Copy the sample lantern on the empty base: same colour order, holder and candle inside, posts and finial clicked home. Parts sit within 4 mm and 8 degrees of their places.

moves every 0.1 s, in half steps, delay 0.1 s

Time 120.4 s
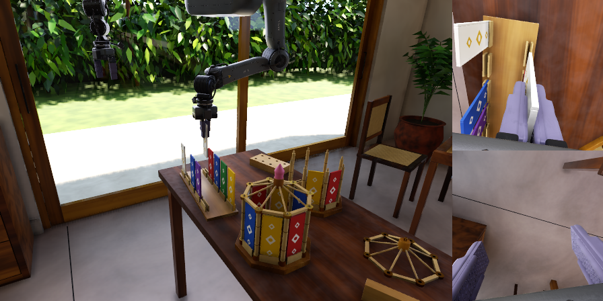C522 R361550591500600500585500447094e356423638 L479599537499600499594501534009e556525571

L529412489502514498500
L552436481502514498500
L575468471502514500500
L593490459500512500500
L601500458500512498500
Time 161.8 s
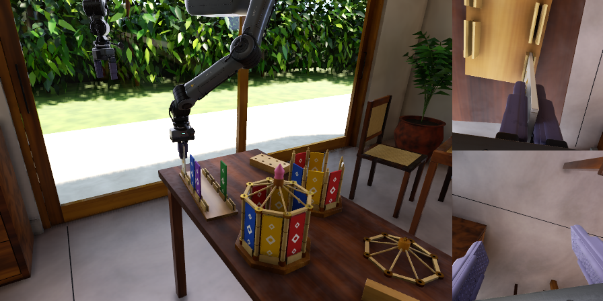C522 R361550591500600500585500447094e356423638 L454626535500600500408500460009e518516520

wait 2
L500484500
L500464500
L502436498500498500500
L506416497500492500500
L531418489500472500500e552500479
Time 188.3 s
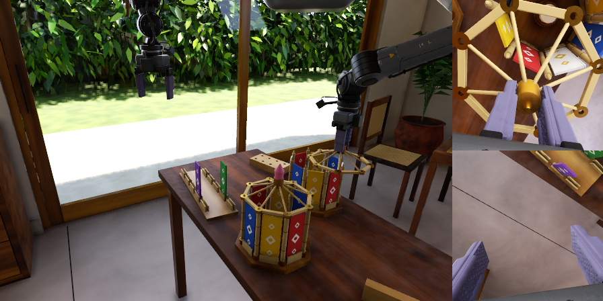C522 R443550484500600500595500469094e426423528 L595589472500600500573500568027e662494438

L454502582500534500500
L459500568500528500500
L471500551500522500500
L485500527500512500500
hold
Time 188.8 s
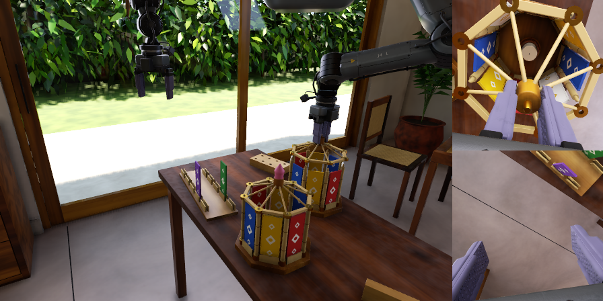C522 R443550484500600500595500469094e426423528 L585590491500600500589500546027e642506441

hold
hold
L504518500
L506534501
L504534500
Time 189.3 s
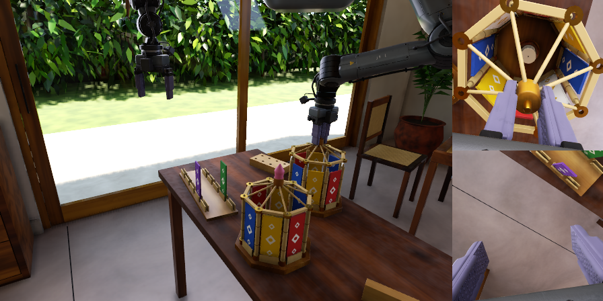C522 R443550484500600500595500469094e426423528 L585593491500600500589500546027e642506442

L500526500
L500516500
hold
hold
L500504500500500500515
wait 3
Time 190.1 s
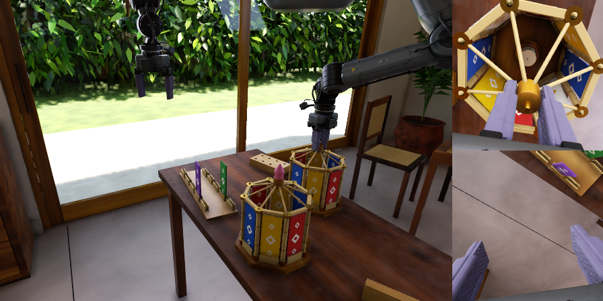C522 R443550484500600500595500469094e426423528 L585597491500600500589500546027e642506442

hold
hold
L500498500
hold
hold
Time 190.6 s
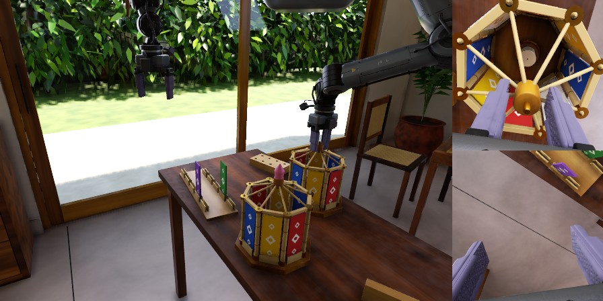C522 R443550484500600500595500469094e426423528 L585597491500600500589500546042e642506442

hold
L500476502
L500452502
L500446500
L500450498e479498492
L500470498e479496492
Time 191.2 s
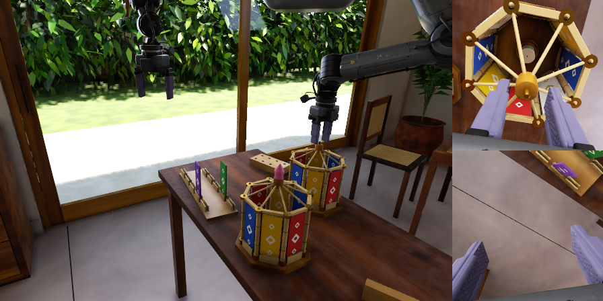C522 R443550484500600500595500469094e426423528 L585589491499600500589500546042e642506442

hold
hold
L500500500
B500499501
B502493511
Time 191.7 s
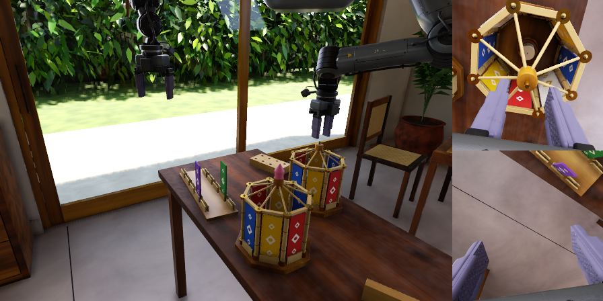C522 R443550484500600500595500469094e426423528 L585585491500600500589500546042e640506441

B506483528
B510474542
B510472546
B508478538
B504488521
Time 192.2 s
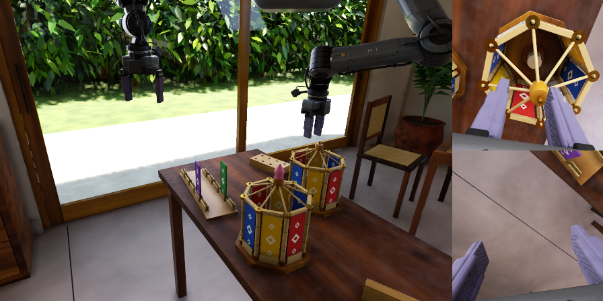C522 R437550467500600500598500482094e416423512 L577585492500600500582500557042e638506448

hold
hold
hold
hold
hold
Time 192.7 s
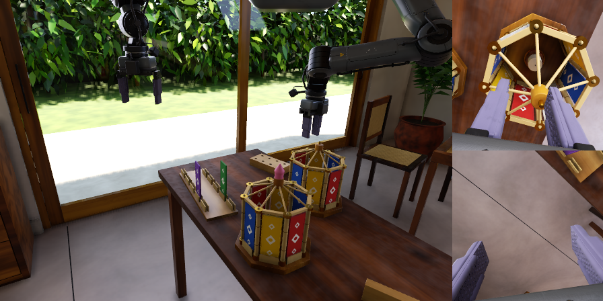C522 R437550464500600500599500484094e414423506 L577585493500600500581500559042e638506451

L481508504504488502508e492498495
L461516506507476507500e490502499
L451524507509470509500
L449528511511466509500
L445530510509464511500
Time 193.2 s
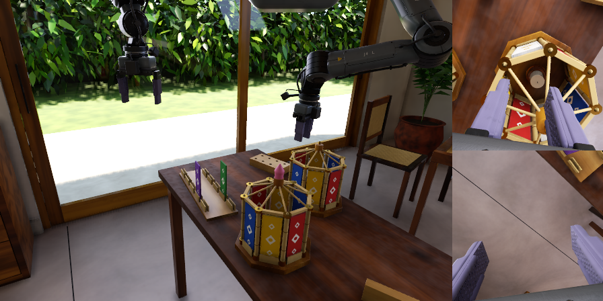C522 R437550464500600500599500484094e414423506 L568589494495600505569500573044e636507451

L443532508509462513500
L447532509509462513500
L447532507507464515500
L445534506505464515500
L449536507505464515500
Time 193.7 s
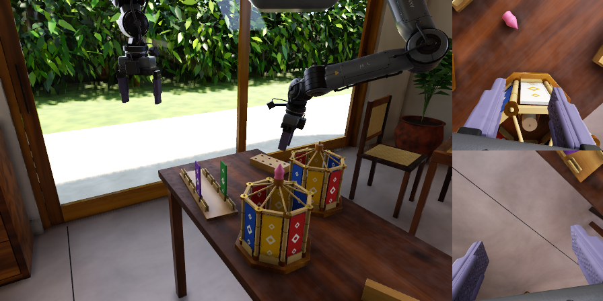C522 R437550464500600500599500484094e414423506 L553598496481598508539500592050e636511457

L453540507504464517500
L457542504502462516500
L460546502502462516500
L460548502500464516500
L466550503498464516500
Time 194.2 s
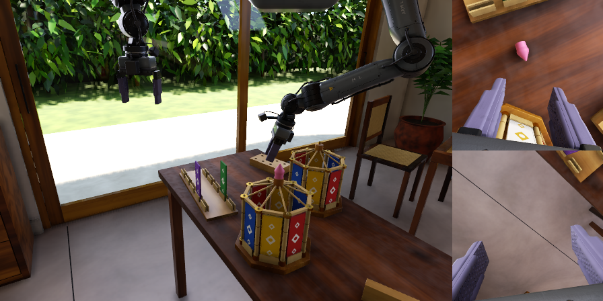C522 R437550464500600500599500484094e414423506 L540610497466594502505500600050e633516464

L468550503498464516500
L472552499499464514500
L476556500497464514500
L484560500497464514500
L492564499497468514500
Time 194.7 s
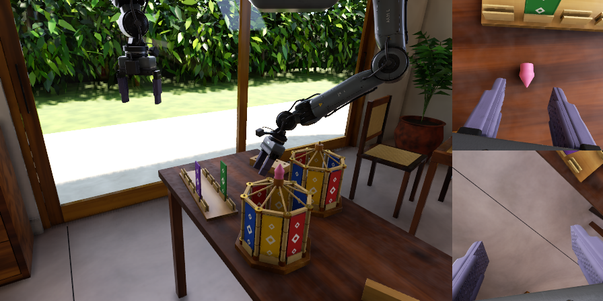C522 R437550464500600500599500484094e414423506 L532625497455588486471500596050e625522476

L498562498495482508500
L500554500498494502500
L500532500
hold
hold
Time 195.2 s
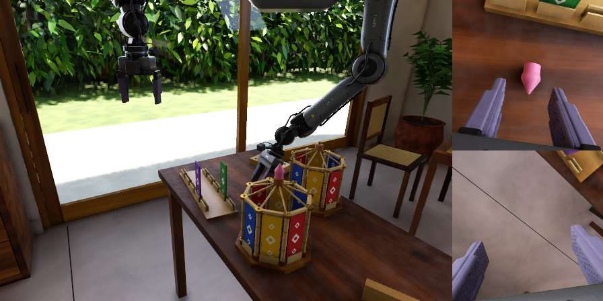C522 R437550464500600500599500484094e414423506 L532638497453586479460500592050e616526487

hold
L482524498
L468546497500498500500
L464544498
L478534496500500500463
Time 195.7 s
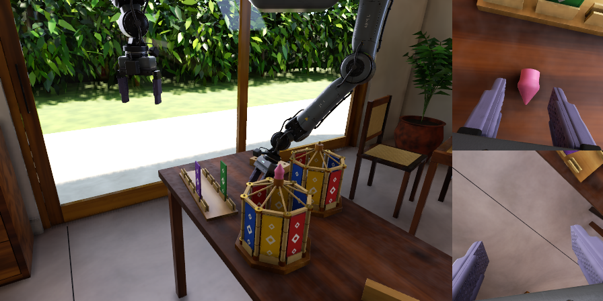C522 R437550464500600500599500484094e414423506 L527644496453586479459500591050e608527492

L491524491
L492514497
hold
hold
hold
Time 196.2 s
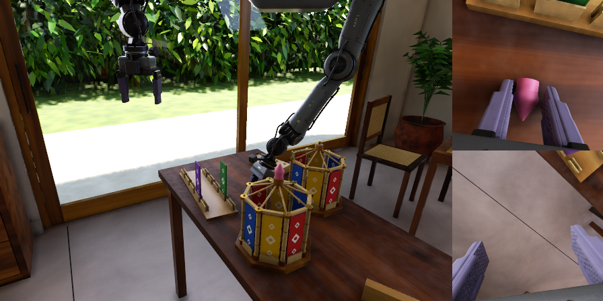C522 R437550464500600500599500484094e414423506 L524649495453586479459500591028e597525499

hold
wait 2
L500480500
L500454500
L502430496
L500412498
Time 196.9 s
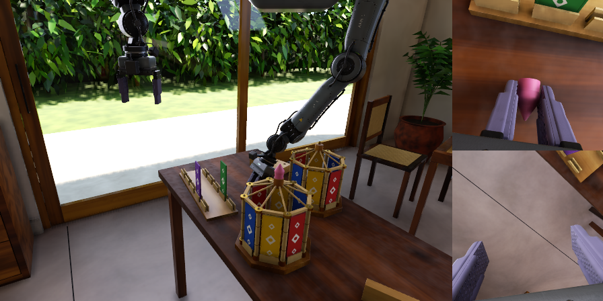C522 R437550464500600500599500484094e414423506 L525644495453586479459500591025e604526493

L498404500
L498404500e556490461
L498404500
L500404500
L500404500
